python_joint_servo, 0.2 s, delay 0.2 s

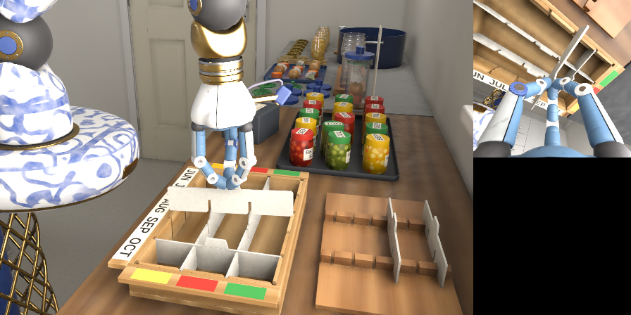R joints -22 26 -42 119 29 42 47, 449 -91 129, 4 1 -100, 6 -100 -1, 0, tips 0 -9 146, 5 4 145, -6 4 145. Torso joints 581. Base. Camera 611 -691 427, -22 89 -39, 97 24 0
arm.servo_j([-0.379, 0.462, -0.739, 2.078, 0.503, 0.737, 0.828])
arm.gripper.move(0.000)
arm.move_thumb(0.000, -0.009, 0.146)
arm.move_index(0.005, 0.004, 0.145)
arm.move_middle(-0.006, 0.004, 0.145)
torso.move(0.581)
base.move(0.000, 0.000, 0.000)

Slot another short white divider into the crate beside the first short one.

arm.servo_j([-0.366, 0.496, -0.727, 2.095, 0.546, 0.701, 0.854])
arm.move_thumb(0.000, 0.003, 0.140)
arm.move_index(-0.008, -0.004, 0.135)
arm.move_middle(0.007, -0.004, 0.136)
